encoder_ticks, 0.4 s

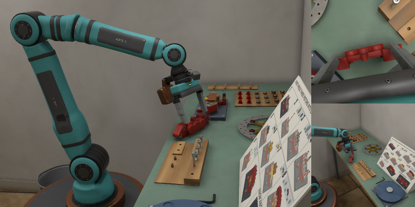R joints 2 -18 127 -14 55 -138, 515 -62 74, 27 -21 -94, -61 -79 0, 110. Camera 550 -1178 505, -15 94 -32, 99 12 -9
2073,1844,3491,1887,2678,476,110

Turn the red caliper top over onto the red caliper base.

2161,1958,3385,2093,2940,301,110
